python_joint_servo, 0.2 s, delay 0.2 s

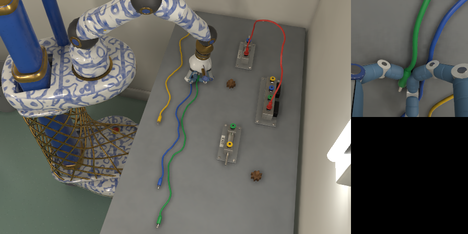R joints 33 44 33 109 148 -43 49, 473 -42 0, -10 4 -99, -87 49 11, 9, tips 0 -18 131, 13 6 129, 2 4 130. Torso joints 527. Base. Camera 250 -1044 1174, 8 57 -82, 99 -13 0
arm.servo_j([0.571, 0.775, 0.579, 1.905, 2.586, -0.748, 0.850])
arm.gripper.move(0.009)
arm.move_thumb(0.000, -0.018, 0.131)
arm.move_index(0.013, 0.006, 0.129)
arm.move_middle(0.002, 0.004, 0.130)
torso.move(0.527)
base.move(0.000, 0.000, 0.000)

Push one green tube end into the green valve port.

arm.servo_j([0.619, 0.738, 0.656, 1.904, 2.554, -0.811, 0.868])
arm.gripper.move(0.000)
arm.move_thumb(0.000, -0.005, 0.123)
arm.move_index(0.001, 0.000, 0.120)
arm.move_middle(0.014, -0.009, 0.115)
